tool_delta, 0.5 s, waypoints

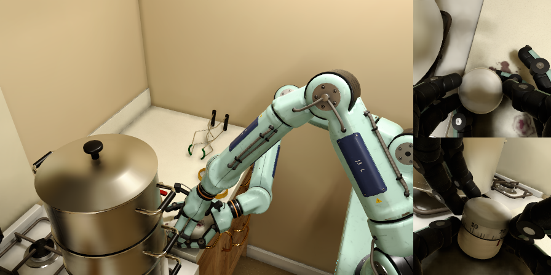R -93 924 771, -92 20 -33, -37 -19 91, 79, tips 0 -40 177, 15 86 178, -15 38 181. L -96 892 771, -48 87 8, 15 0 99, 52, tips 0 38 176, 15 -36 177, -15 -38 178. Camera 951, 0 58 81, 100 1 0

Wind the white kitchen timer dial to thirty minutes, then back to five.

R500500500500500500485t500508498i500500500m500489498 L499498500481499535485t500480495i500513497m500518496
